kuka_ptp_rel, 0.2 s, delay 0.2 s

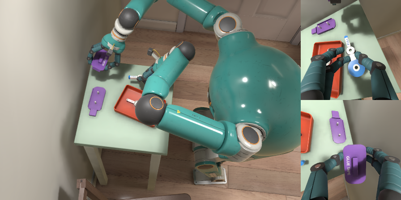R joints 104 67 -46 112 -103 80 -102, 593 -112 901, 47 32 -83, 88 -26 40, 49, tips 0 -24 145, 12 42 147, -12 42 147. L joints 144 27 -85 119 -106 94 4, 422 -88 862, 60 -1 -80, -39 -87 -29, 16, tips 0 18 148, 12 -24 147, -12 -7 146. Torso joints 297. Base. Camera 422 609 2059, -2 -44 -90, -100 -2 3

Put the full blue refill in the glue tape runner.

R: GRIP(34.4)
L: PTP_REL {A1 -1.86, A2 5.47, A3 0.08, A4 1.69, A5 -2.52, A6 -5.60, A7 -9.97}
L: GRIP(0.7)
